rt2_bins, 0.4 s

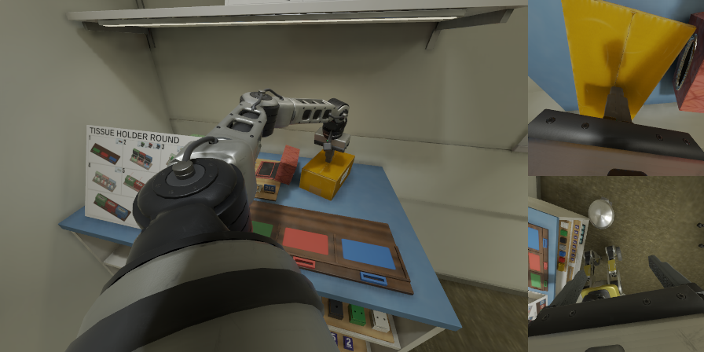R 337 -222 429, 0 0 -100, 0 -100 0, 110. L 508 604 107, 23 17 -96, -55 84 2, 0. Base. Head 72 35. Camera 67 83 475, 26 77 -58, 95 -31 0

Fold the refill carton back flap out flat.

0 128 128 128 128 128 128 0 139 92 128 128 128 128 255 128 128 128 128 128
